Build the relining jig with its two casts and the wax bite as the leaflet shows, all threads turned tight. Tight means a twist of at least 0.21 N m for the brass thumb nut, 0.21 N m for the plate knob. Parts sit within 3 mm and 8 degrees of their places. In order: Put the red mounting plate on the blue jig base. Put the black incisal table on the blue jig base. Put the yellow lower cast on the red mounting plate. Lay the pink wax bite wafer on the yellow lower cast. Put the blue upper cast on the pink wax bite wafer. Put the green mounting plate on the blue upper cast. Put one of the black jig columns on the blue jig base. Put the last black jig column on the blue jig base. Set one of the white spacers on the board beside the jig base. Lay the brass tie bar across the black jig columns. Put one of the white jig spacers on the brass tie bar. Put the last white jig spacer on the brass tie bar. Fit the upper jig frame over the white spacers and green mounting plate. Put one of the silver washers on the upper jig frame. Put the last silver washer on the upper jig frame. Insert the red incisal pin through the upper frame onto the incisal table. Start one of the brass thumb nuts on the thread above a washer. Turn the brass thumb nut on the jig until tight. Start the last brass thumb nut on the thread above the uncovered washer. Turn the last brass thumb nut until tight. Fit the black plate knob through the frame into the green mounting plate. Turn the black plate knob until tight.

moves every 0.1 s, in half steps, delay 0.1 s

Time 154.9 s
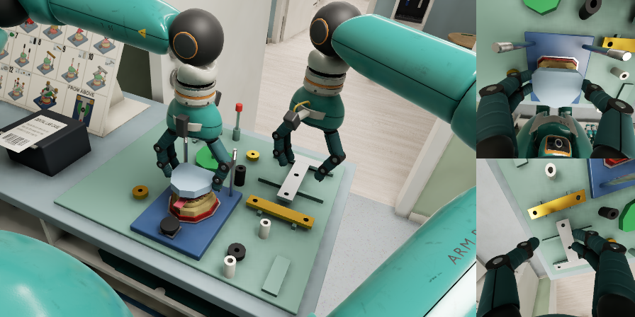C537 R536589367499600499424500565048t500467646i512532647m488532647e569537301 L488594362498600502591502459072t500547645i512458647m488458647e417531380

Rt500508498i500493499m500493499 Lt500508500i500491500m500491500
Rt500502500i500498500m500499500 Lt500510500i500486500m500486500
Rt500507499i500494499m500494499 L500496500t500507500
Rt500500501i500499500m500499500 L500482500
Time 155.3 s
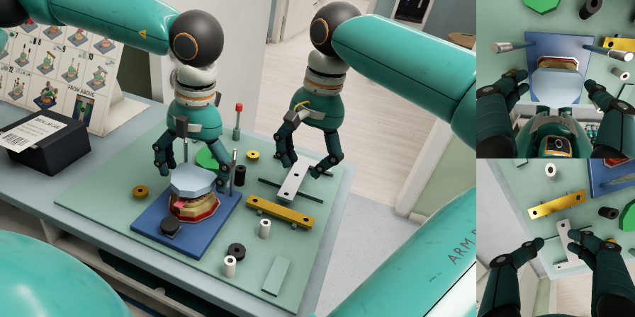C537 R536589367499600499424500565035t500474645i512526646m488526646e569537301 L488595362498600502591502459092t500556645i512447647m488447647e417532380

Rt500504500i500496500m500497500 L499466503
Rt500498501i500501501m500501501 L489462520
L478468541
L473482571
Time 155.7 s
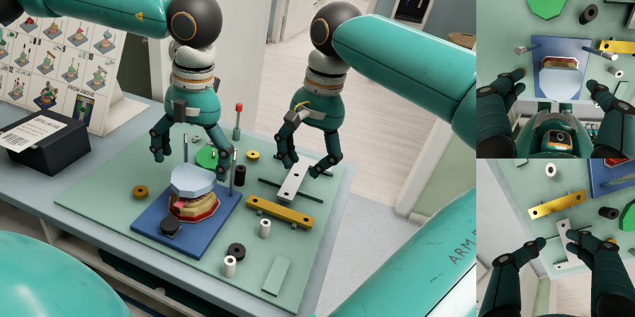C537 R536589367499600499424500565032t500475645i512524647m488524646e569537301 L486588365498600502591502459098t500558645i512443647m488443647e415530379

Rt500499500 L476496596e466514512
L495512606e492520512
L522522601
L546534592501502502500
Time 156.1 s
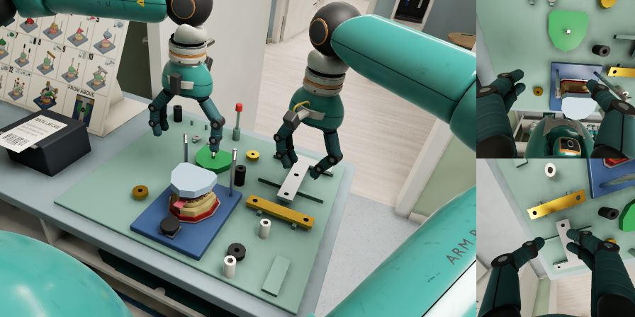C537 R536589367499600499424500565034t500474645i512525647m488525647e569537301 L484588385498600501591502459098t500558645i512443647m488443647e410533382

L559540575
L555536551
L542526530
L522514513
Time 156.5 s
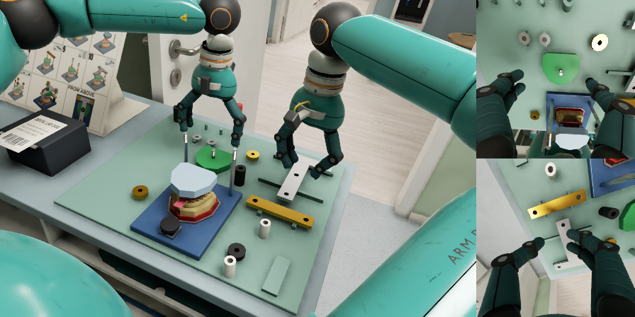C537 R536589367499600499424500565034t500474645i512525647m488525647e569537301 L494595399497600501591503458098t500558645i512443647m488443647e422540383

hold
hold
L500500500
L500504500t500494500i500504500m500503500
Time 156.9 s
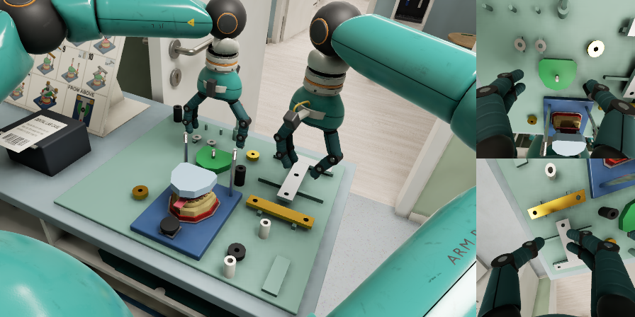C537 R536589367499600499424500565034t500474645i512525647m488525647e569537301 L496597400497600502591503458098t500558645i512443647m488443647e425542383

L500530500m500504500
L500556500t500495500i500505500m500504500
L500558500i500505500m500504500
L500546500i500505500m500504500
